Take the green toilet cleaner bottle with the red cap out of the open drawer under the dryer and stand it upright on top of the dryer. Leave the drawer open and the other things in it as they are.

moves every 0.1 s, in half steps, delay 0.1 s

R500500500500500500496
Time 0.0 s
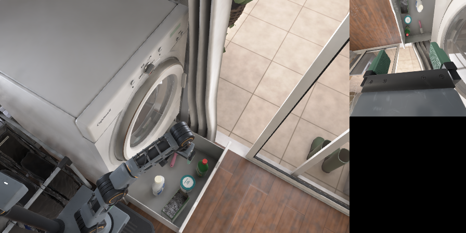C562 R512786355500600500415500553094e447776317

R502508503502506499500
R508524509505514497492
R515540517511526498500
R521554522517534501496
R523562526521540508500
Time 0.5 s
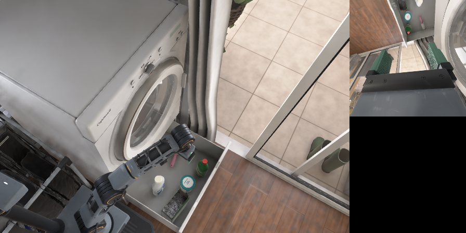C562 R514792357501600506423498564082e446775316

R523566526524544516496
R522568529523544521500
R521568527520542525496
R520566528521542530500
R518566526519542531496
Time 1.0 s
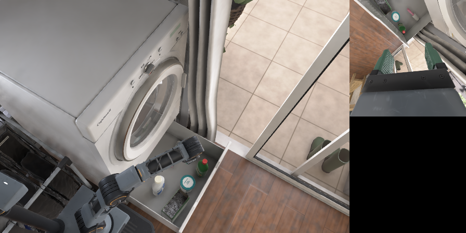C562 R520810365490596526456472585074e449776315

R518564526519540531500
R520564528522540529500
R521564527524540528500
R521564527525542525500
R523564526525542522500
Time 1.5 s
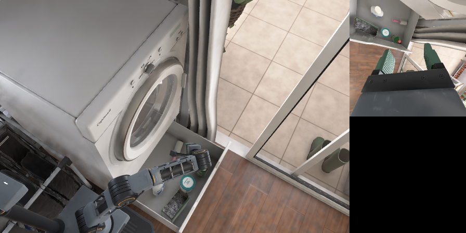C562 R525827372479584550500448586070e457781315

R522562529526542524500
R524562528525542525500
R524564528522542524500
R523562526524542523500
R525562525524542523500
